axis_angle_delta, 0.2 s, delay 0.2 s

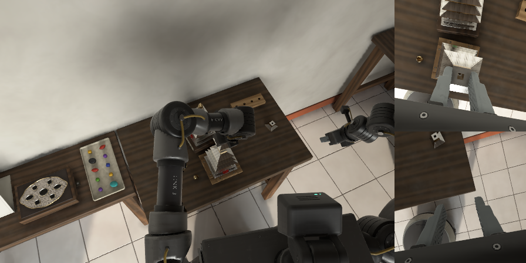R 477 -399 1052, 35 7 -93, 21 -98 0, 44. L 543 13 1047, 30 8 -95, 25 -97 0, 25. Base. Camera 39 190 2095, 47 -6 -88, -17 -99 -2

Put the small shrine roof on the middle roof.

right position: 0.0 0.0 0.0
left position: -0.1 -0.1 -2.3; rotation: -0.23 -0.81 -0.54 0.1; gripper: 0.0
base: 0.0 0.0 0.0
